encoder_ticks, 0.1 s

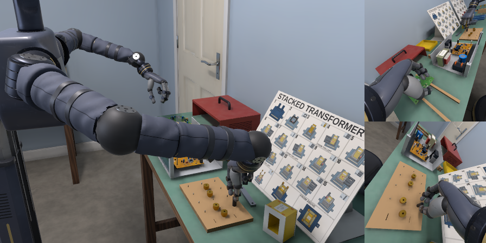R joints 74 56 -90 64 126 -66 -85, 566 -355 871, 0 0 -100, 18 98 0, 12, tips 15 33 125, 24 59 126, 6 60 126, -10 40 66, -21 39 59. L joints 96 83 -114 109 124 -33 -24, 467 298 953, -8 -39 -92, -86 50 -14, 26, tips 14 -26 124, 23 -67 125, 6 -67 125, -10 -40 66, -21 -39 59. Torso joints 707. Base. Camera 244 -1076 1397, 22 90 -37, 97 -24 -2
2893,2680,1019,2776,3486,1296,1084,12,15,33,125,24,59,126,6,60,126,-10,40,66,-21,39,59,3135,2998,756,3289,3459,1674,1778,26,14,-26,124,23,-67,125,6,-67,125,-10,-40,66,-21,-39,59,707,0,0,2048

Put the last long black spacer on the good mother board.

2883,2675,1021,2768,3487,1300,1076,2,15,37,124,24,54,125,6,54,126,-10,40,66,-21,39,59,3135,2998,756,3290,3458,1674,1778,26,15,-26,124,23,-67,125,6,-67,125,-10,-40,66,-21,-39,59,707,0,0,2048
